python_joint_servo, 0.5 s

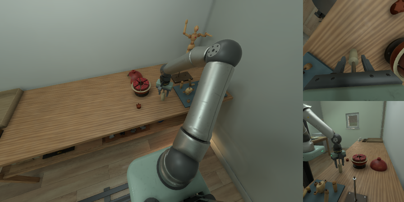R joints 49 46 43 107 -44 45 -123, 518 -150 70, 0 0 -100, 64 77 0, 48. Torso joints 483. Camera 3 126 737, 57 -20 -79, -33 -94 0
arm.servo_j([0.863, 0.798, 0.744, 1.870, -0.761, 0.781, -2.141])
arm.gripper.move(0.048)
torso.move(0.483)

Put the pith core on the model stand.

arm.servo_j([0.863, 0.800, 0.745, 1.865, -0.757, 0.789, -2.146])
arm.gripper.move(0.000)
